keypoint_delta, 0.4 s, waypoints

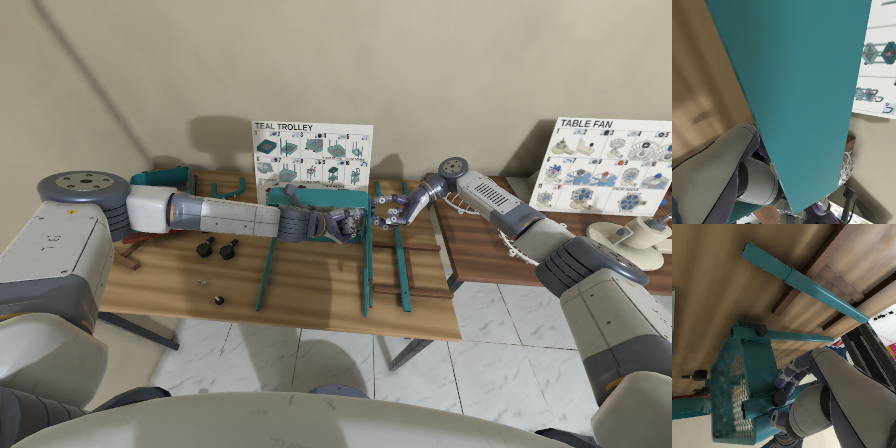R 113 457 448, -100 0 6, -3 83 -56, 26, tips 15 26 125, 23 68 126, 6 67 125, -10 40 65, -21 39 59. L 69 462 435, 92 -3 40, 7 -97 -23, 0, tips 16 -38 124, 17 -52 126, 6 -44 65, -10 -42 58, -22 -41 52. Base. Head 5 49. Camera 618, 0 76 65, 100 0 0

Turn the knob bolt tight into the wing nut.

R500500499498494466503508536t500500499i500500500m500501500r500500501l500500500 L500500500t500491497i501505498m500500500r500499500l500500500 B500500500 E500500
